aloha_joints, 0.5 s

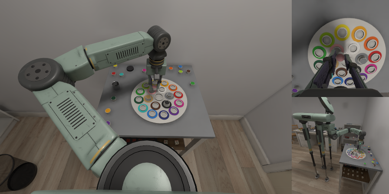R joints -55 100 82 117 78 92 117, 654 -37 864, 0 -1 -100, -1 -100 1, 24. Torso joints 604. Base. Head 1 53. Camera 230 1 1325, 60 1 -80, 2 -100 0
[-0.955, 1.743, 1.438, 2.037, 1.355, 1.604, 2.049, 0.20, 0.604, 0.000, 0.000, 0.000, 0.016, 0.925]

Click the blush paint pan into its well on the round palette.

[-0.970, 1.734, 1.455, 2.023, 1.378, 1.600, 2.081, 0.00, 0.604, 0.000, 0.000, 0.000, 0.014, 0.924]
